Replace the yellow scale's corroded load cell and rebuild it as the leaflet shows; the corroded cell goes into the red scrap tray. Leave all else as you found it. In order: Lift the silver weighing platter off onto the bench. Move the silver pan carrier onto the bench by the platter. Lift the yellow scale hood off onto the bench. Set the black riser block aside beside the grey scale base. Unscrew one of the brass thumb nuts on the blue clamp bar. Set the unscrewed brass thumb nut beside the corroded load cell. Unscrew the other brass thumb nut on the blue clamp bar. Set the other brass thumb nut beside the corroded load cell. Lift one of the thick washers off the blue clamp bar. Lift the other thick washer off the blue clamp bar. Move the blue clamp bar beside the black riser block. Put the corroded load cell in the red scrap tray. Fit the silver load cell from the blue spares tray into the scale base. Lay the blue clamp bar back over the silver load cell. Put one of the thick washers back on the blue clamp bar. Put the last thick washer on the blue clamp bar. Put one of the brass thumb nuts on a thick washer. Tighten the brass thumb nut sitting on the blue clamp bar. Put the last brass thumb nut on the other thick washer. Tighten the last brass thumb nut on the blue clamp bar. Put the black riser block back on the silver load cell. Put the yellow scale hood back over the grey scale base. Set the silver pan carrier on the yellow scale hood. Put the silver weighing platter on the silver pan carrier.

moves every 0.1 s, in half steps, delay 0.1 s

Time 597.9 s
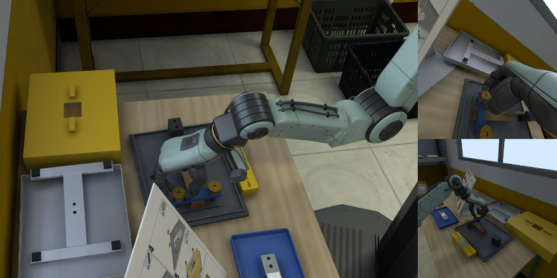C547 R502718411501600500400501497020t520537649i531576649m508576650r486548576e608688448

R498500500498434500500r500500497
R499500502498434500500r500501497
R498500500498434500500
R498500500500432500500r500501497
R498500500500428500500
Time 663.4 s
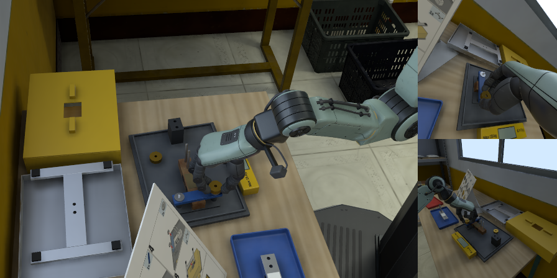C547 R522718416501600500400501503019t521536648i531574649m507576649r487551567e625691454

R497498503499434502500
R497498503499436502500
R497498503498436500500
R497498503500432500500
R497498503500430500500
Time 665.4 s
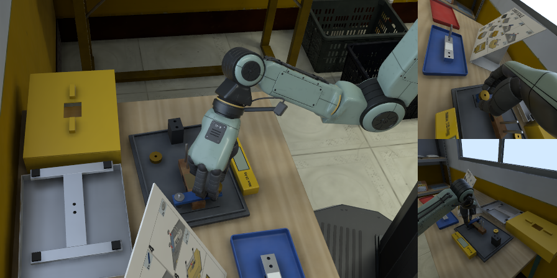C547 R521717417501600500441500419029t521532649i531579649m508580650r487551567e616690456

R504502499500570500500i500502501m500501500r500498506
R504502499500566500500t499500500r500499508
R501502498502564501500t499500500r500499507
R500500498502564501500m501501500r500499506
R501502498500564500500r500499504
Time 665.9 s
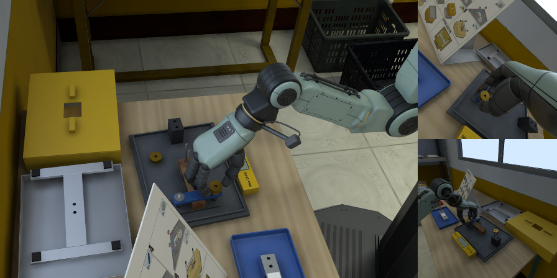C547 R521717417500600500404500472031t520531648i531581650m508581650r487549576e625692455

R501502498500564500500r500499503
R502500500502566500500
R500500500502568500500r500500501
R500502498501572498500t500501500i500498500m500499500
R500502498501576498500t500504500i500495500m500496500
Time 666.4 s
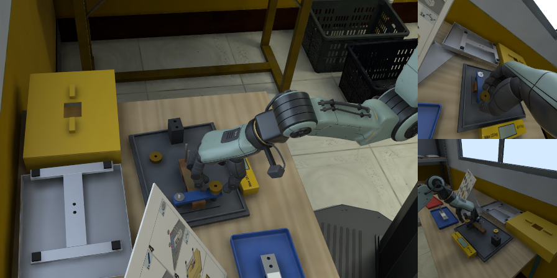C547 R522717417500600499406500535032t520531648i531581650m508582650r487548579e620691449

R500500498501580498500i500495500m500495500
R501500498501566498500t499504500i500494500m500495500
R501500498501538498500t500499500m500495500
R500500500501496498500t500503499i499498499m500499499
R500500500501452498500t502510497i499496498m499497498r500500497
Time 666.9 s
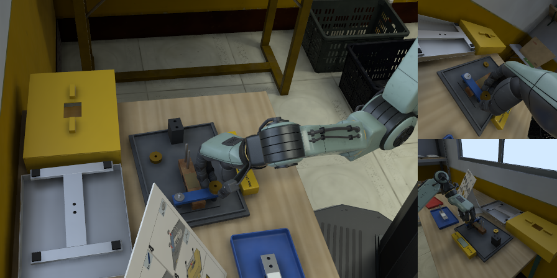C547 R521717416500600499438500578024t519533649i531575650m509576650r487548580e612688442

R502500500500426500500t502518495i499493497m499495497r500500496
R502500501500422500500t501515496i499494498
R500500502500426500500t500515496i499494498m500494498r500500497
R499498502499428502500r500500497
R499498502499430502500t499515496i499493498m500493498r500500497
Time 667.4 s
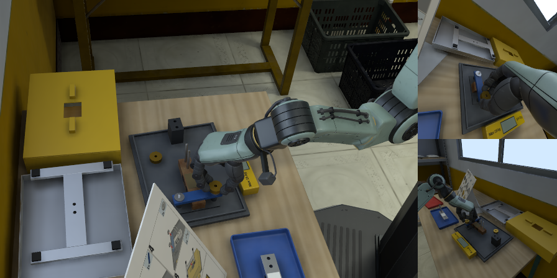C547 R522717416501600500403501523020t521536648i531574649m508576649r487548575e623691452

R499500502498434500500r500501497
R499500502498436500500m500494498r500501497
R499500502498434500500
R497500503500434500500r500501497
R497500503500434500500
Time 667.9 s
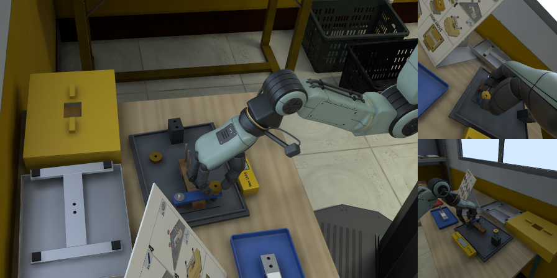C547 R522717416501600500408501460019t521536648i531574649m508575649r487549570e623691455

R497500503498432500500
R497500503498430500500t498515496r500501498
R497500503498426500500
R494500501500420500500
R494500501500416500500
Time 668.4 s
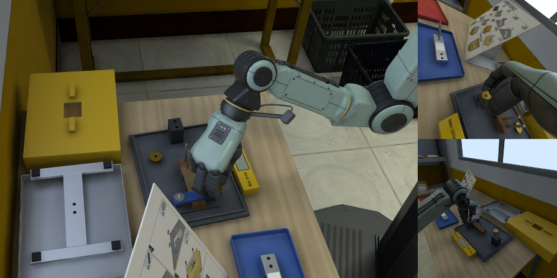C547 R522717416500600500454500411019t521536648i531574649m508575649r487551567e609689456

R494500501500412498500
R494500501500410498500t497514496i499494498r500501500
R494500499500432498500t499506498i499497499m500497499
R494498499500466498500t500499500i500499500m500499500r500499500
R496498499500516500500i499500500m500501500r500499500
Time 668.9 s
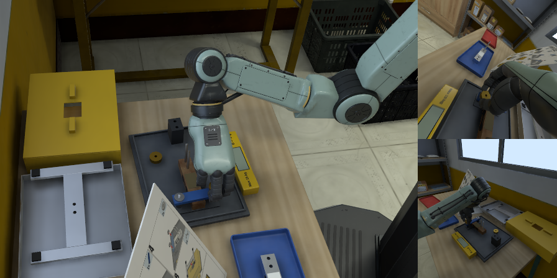C547 R522717417500600500523500403020t522536648i531575649m508576649r487552567e591682454

R498500500500564500500t499499500i500500499
R500500502500586500500t499499500i500500499m500502500
R500500502500588500500t500498500i500501500m500503500
R500500500500582502500t500497500i499502500m500503500
R500500500500576502500
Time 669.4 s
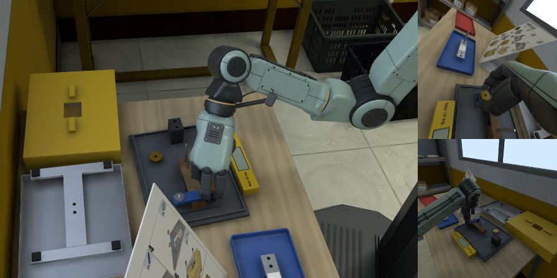C547 R521717417501600500460500408026t521533648i532578650m508578649r487551567e611689456

R502500500500574502500t500499500
R502500500500570502500i500501500m500501500r500500501
R504500499500566500500t499500500i500502500m500501500r500498506
R501502498500564500500m500502500r500499508
R500502498500564502500r500500508
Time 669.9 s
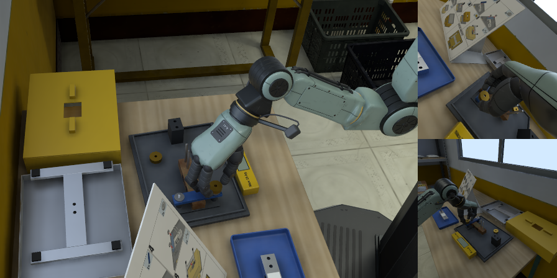C547 R522717417501600499411500454030t520531648i531580649m508580649r487549571e624691455

R502502500502564500500i500501501r500499506
R501500498502564500500t500500501r500499504
R501500498502564500500
R501502498502568500500m500500501r500500501
R500502498502570500500r500500501
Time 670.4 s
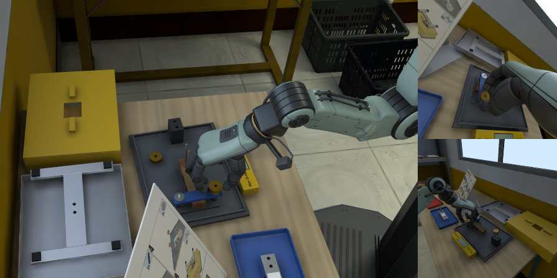C547 R522717417500600499401500516031t520531649i531581650m508582649r487549579e623691452

R500500498501572498500t500505500i500496500m500498501
R501502498501578498500t500507500i500494500m500495500
R501502498501578498500t500502500i500494500m500494500
R500500498501554498500i500496499m500494499
R500500500501526498500t500507498m500498499
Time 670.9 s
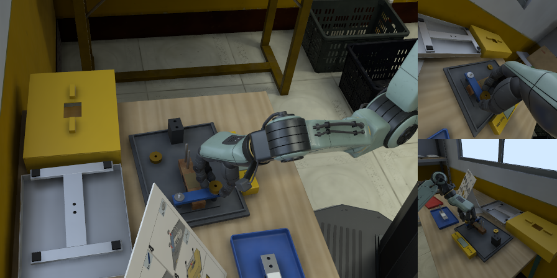C547 R522717416499600499435500576023t519534650i531576650m508577651r487549579e612688442

R500500500t501514496i499496498m500496497r500500497
R502500500501502498500t502521494i499493498m500494497
Rt502518495i499494498r500500496
Rt502518495i499493498m500493497r500500497
R499498502500494500500r500500497
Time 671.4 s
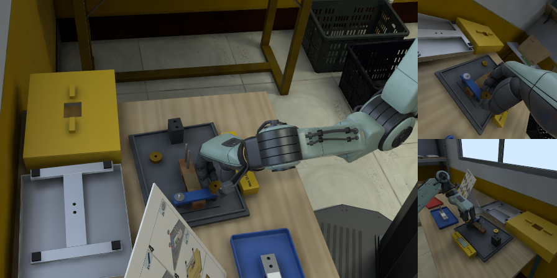C547 R522717416500600500440500580020t519537649i531575649m508577649r487549576e610687441

R499500502498464500500t501512497i499495499m500495499r500500497
R500500502498432500500t501514496m500495498r500501497
R500498502500420500500t501516495i499494498m500494498r500501497
R499500502500424500500t501518495i498493498r500501497
R499500502499428502500r500501497
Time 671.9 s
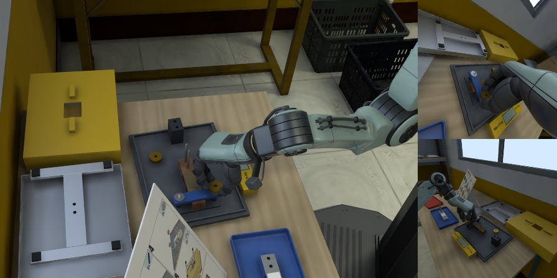C547 R522717416501600500409501542019t520537649i531574649m508576649r487550571e620691450

R499500502499430502500
R499500502499432502500r500501498
R497500503498434500500
R497500503498434500500
R497500503499434502500
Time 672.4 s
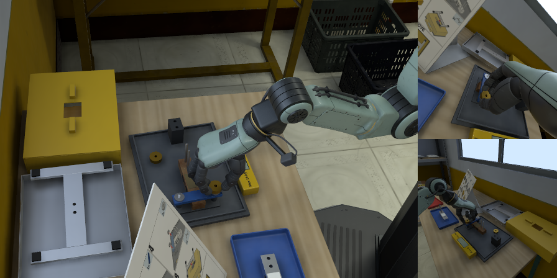C547 R522717416501600500402501478020t521536649i530575650m508576649r487551568e625692455

R497500503500434502500
R497500503500434500500
R496500501498430500500t499517495r500501500
R494500501498428500500
R494500501500424500500
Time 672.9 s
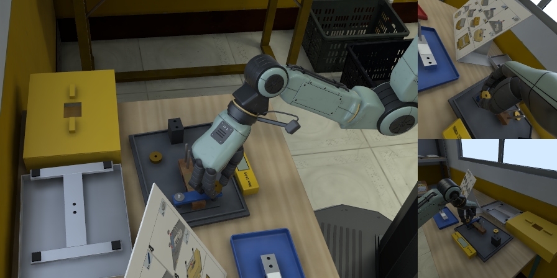C547 R522717417500600500435500424019t521537649i530575650m508576649r487552567e615690456

R494500501500418500500
R494500501500414498500
R494500499500410498500t498517495
R494500499498418500500t498511497i499495499m500496499
R496500499498448500500t500503500i500499500m500499500
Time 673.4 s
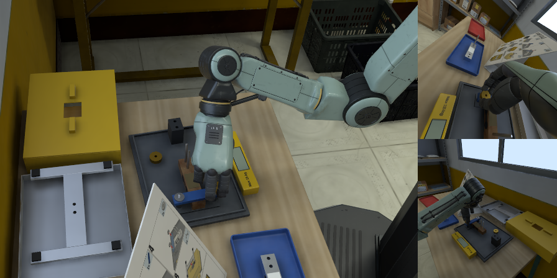C547 R522717417500600500510500400019t521537649i530575650m508576649r487552567e594683455

R496498499500488500500t500499500i500500499m500501500
R496500499502540500500i500501500
R498500500500580500500t499499500m500501500
R500500502498590500500i499500500m500502500
R502500500500586500500t500497500i499502500m500504500
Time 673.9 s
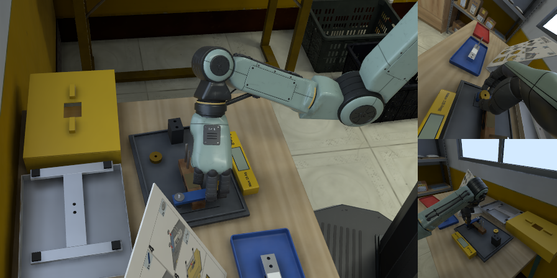C547 R521717417501600500484500401024t521534649i531578650m508578650r487552567e604687456

R502500500500580500500t500495499i500504499m500504500r500498504
R501500498500574502500t499496499m500502500r500497507
R502500500500572502500i500502500r500497508
R502500500500568502500t499500500r500499507
R502500500500566502500r500500505
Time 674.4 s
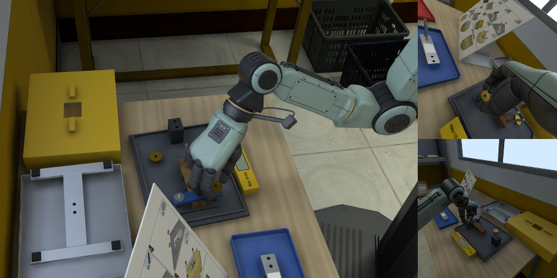C547 R521717417501600500421501438033t520530648i530582650m508581650r487549575e621691456

R501502498500564502500
R501502498500564500500r500500502
R502502500502564500500
R500500498502564500500
R500500498502566500500
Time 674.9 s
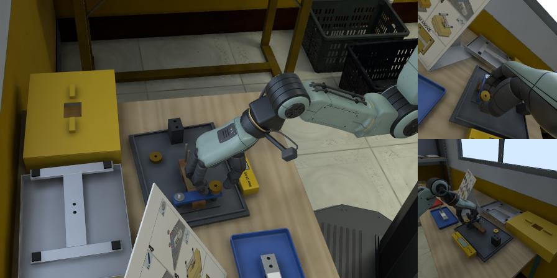C547 R522717417501600499400501496032t520530649i530582650m508581650r487549580e625691454

R501500498502570500500
R501500498502572500500t500501500i500498500m500499500
R500500498502576500500t500505500i500495500m500496500
R500500498501580498500i500495500m500496500
R500500498501566498500t500504500i500495500m500496500
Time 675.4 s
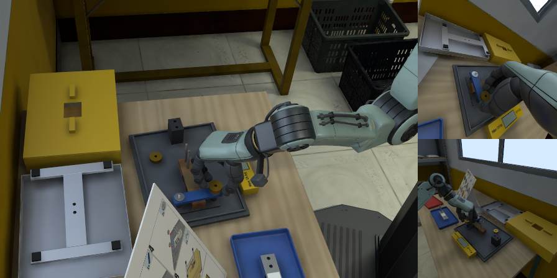C547 R522717416499600499422500562027t520533649i530579650m508579650r487549580e615689444

R500500498501538498500t500499500i500496500m500496500
R500500500501496498500t501506498i500497499m500498499r500500499
R500500500501450498500t501513497i499495498m500496498r500500496
R502500501500426500500t501516496i499495498m500495498
R500500502498422500500t500512497m500496498r500500496
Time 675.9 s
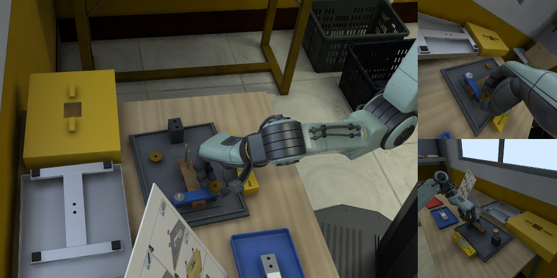C547 R522717416501600500421501561021t520535648i530575650m508576649r487549577e617690447

R500500502500426500500t500513496m500495498r500500497
R499500502500428502500t500515496i499493498m500494498r500500497
R499500502499432502500r500500497
R499498502498434500500r500501497
R499500502498434500500t499515496r500501497
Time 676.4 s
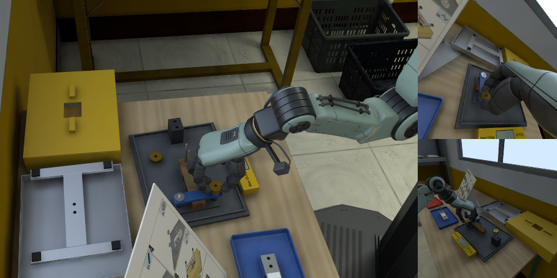C547 R522717416501600500400501497020t521536648i530575649m508575649r487549572e625691454

R497500503498436500500
R497500503498436500500r500501497
R497500503498434500500
R497500503498430500500
R497500503500428500500t498515496r500501499
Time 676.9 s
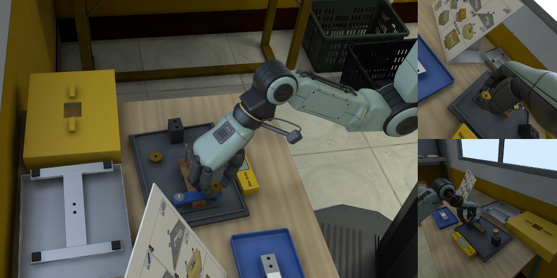C547 R522717416500600500421500438020t521536648i530575649m508575649r487551568e620691456

R496500501500426500500
R494500501500422500500
R494500501498418500500
R494500501498412499500
R494500499500410498500t497513496i499494498m500495498
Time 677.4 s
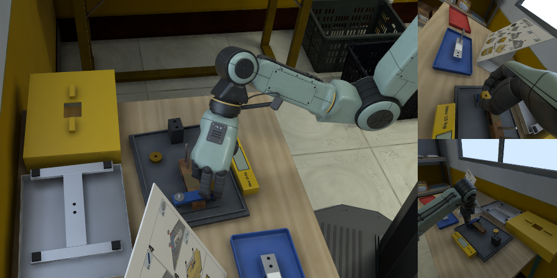C547 R522717417499600500484500401020t521536648i531575650m508575649r487551567e600686455

R494500499500432498500t499506498i500497499m500498499
R494498499500466500500t500499500i500499500m500499500
R496498499500514500500i499500500m500501500
R498500500500564500500t499499500i499500500
R500500502500588500500t500499500i499500500m500502500
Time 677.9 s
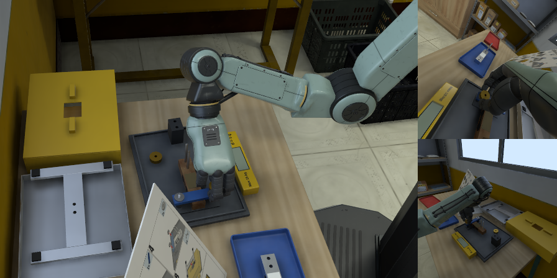C547 R521717416500600500511500401023t522534648i531577650m508576649r487551567e597684455

R502500501500588500500t500498500i500501499m500503500
R502500500500582500500t500497500i500502499m500503500
R502500500500578500500t500497500i500503499
R502500500500574500500t500499500i500502500m500502500r500499501
R502500500500570502500t499500500r500498506
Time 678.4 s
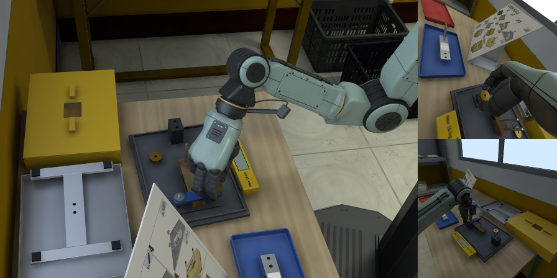C547 R521717417501600500436500423030t521531648i531580649m508580649r487551567e617690456

R501500498500568502500t499500500i500501501m500502500
R501500498500566502500r500499507
R500502500502564501500r500499507
R500502500502564500500
R501500498500564500500
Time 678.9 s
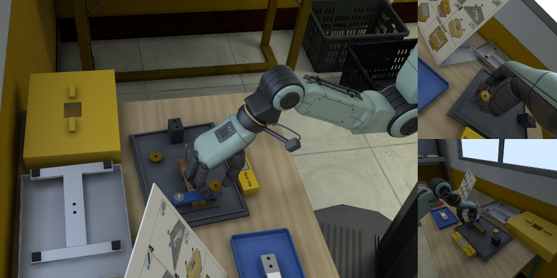C547 R522717417500600500402500478031t520531648i531581650m508582649r487549577e625692455

R501500498500564500500r500500501
R501500498502568500500m500500501r500500501
R500500498502570500500
R500500498502572500500t499502500i500496500m500498500
R500502498501578498500t499504500i500495500m500495500
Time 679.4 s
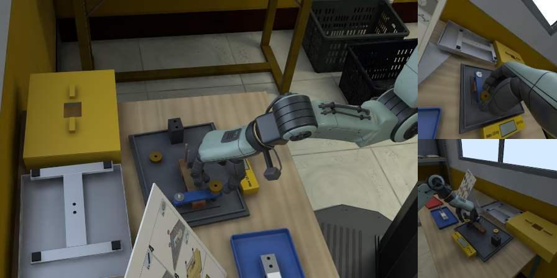C547 R522717416499600499409500542031t520531648i531581650m508582650r487548580e619690448

R500502498501578498500i500495500m500495500
R500500498501554498500t500504500i500495500m500495500
R500500500501526498500t501501500i500499500m500500499
Rt502507498i500497498m500497498r500500498
R502500500t502514496i499494497m500495497r500500496
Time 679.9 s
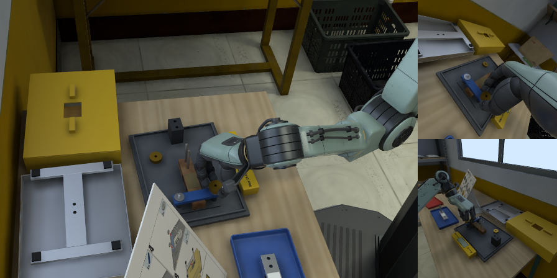C547 R522717416499600499440500580024t519533649i531576650m508577650r487548580e611687441

Rt502517495i499492497m500493497
Rm500494498r500500496
R500498500500496500500m500494498r500500497
R500498500500466500500r500500497
R499500502500432500500r500501497
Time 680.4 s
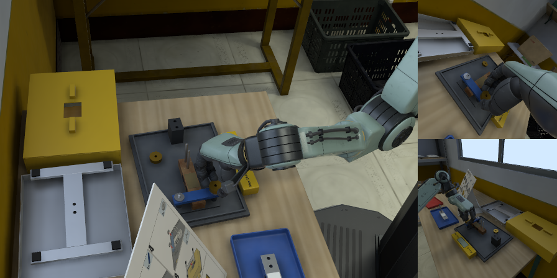C547 R522717416500600500436500577020t519536648i531575649m508576649r487549574e613688443

R499498502500422500500
R500498502498424500500r500501497
R499500502498428500500
R499500502499432502500r500501497
R499498502499434502500
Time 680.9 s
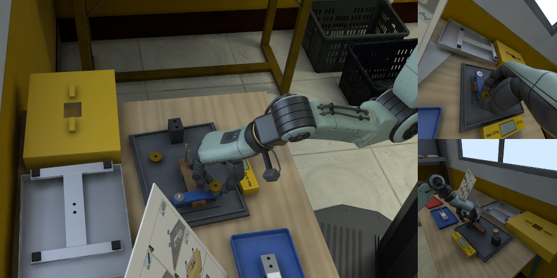C547 R522717416501600500401501516020t520535648i531575649m508574648r487550570e624691453

R499498502498434500500
R499500502498434500500r500501499
R499500502498436500500
R498498500498436500500
R496500501500434500500t498515496
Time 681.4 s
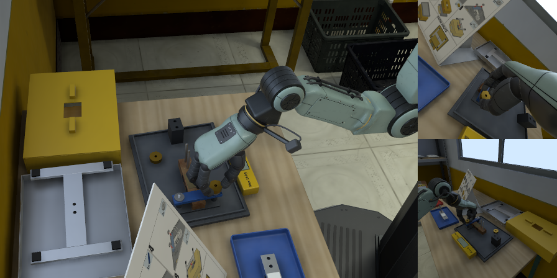C547 R522717416500600500411500454020t521536648i531575649m508574648r487551567e623691455

R496500501500430500500
R496500501498428500500
R496500501498424499500
R496500501500420498500
R494500501500416498500
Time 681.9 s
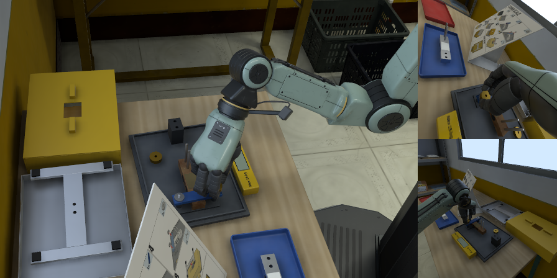C547 R522717417500600500461500408020t521536648i531575649m508574648r487551567e607688456

R496500501500412498500
R496498501500418498500t498510497i499495499m500497499
R496498499500448498500t500502500i500499500m500499500
R496498499500490498500t500499500i500500499m500500499
R498500500502540500500i500500499m500501500
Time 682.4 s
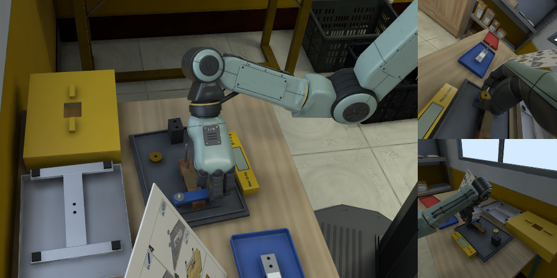C547 R521717416500600499524499403021t521535648i532576650m508575649r487551567e592682454

R500500502502578500500t499499500i499500500
R502500501500590498500t500499500i499500500m500502500
R502500500500586500500t500497500i500502500m500503500
R502500500500580500500i500502500
R502500500500576500500
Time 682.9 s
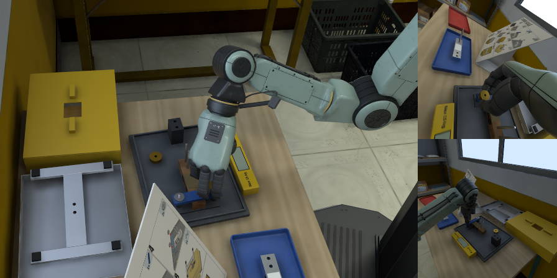C547 R521717417501600500454500411027t520532648i531579649m508578648r487551567e612689456

R502502500500574500500m500502500r500499503
R504502499500570502500i500501500m500502501r500499506
R502500500500566502500i500502500m500502501r500499506
R501500498500564500500r500499507
R501502498502564500500t499499500m500501500r500499506
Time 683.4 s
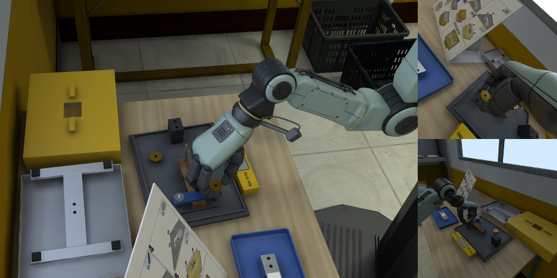C547 R521716417500600499409500460030t520531648i531581649m508580649r487550573e624691455

R502502500502566500500r500499505
R501500498500566500500r500499503
R500500498500566500500
R500502500502568500500
R500502498502572500500
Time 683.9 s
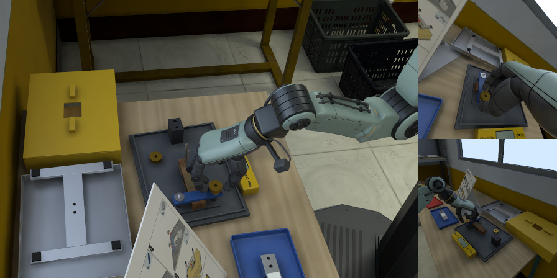C547 R522717417500600499403500522032t519530648i531581649m508581649r487548580e622691451

R500500498501576498500t500504500i499497500m500496500
R500500498501580498500
R500500498501566498500i500497500
R500500498501538498500t500498500i500497500m500496500
R500500500501498498500i500497500
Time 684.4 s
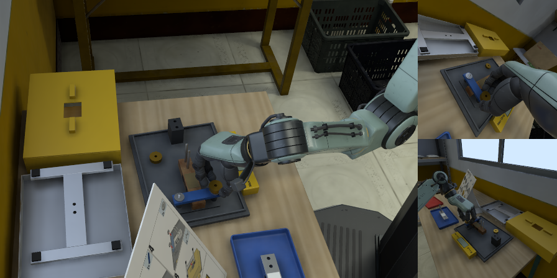C547 R522717416499600499437500578026t519533648i531578649m508577649r487548580e611688442

R500500500501452498500i500497500m500497500
R502500501500424500500t501503500i500501500m500499500
R502500501500422500500t501510499i500498500m500497499r500500498
R502500500500426500500t502516496i499495498m500495497r500500496
R500500500498428500500t501516496i499493498m500493497
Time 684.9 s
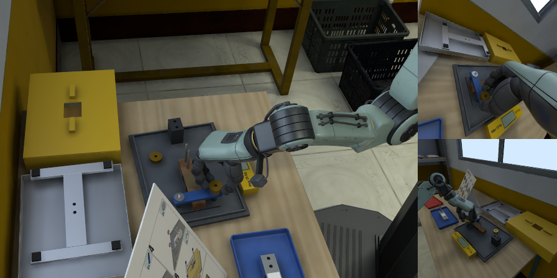C547 R522717417501600500407501536022t520535648i531576650m508575650r487548579e621691451

R498500500499432502500t501516496i499492498m500491497r500500496
R498498500499436502500r500500497
R498500500498436500500r500500497
R498500500498436500500r500501497
R500500500498436500500
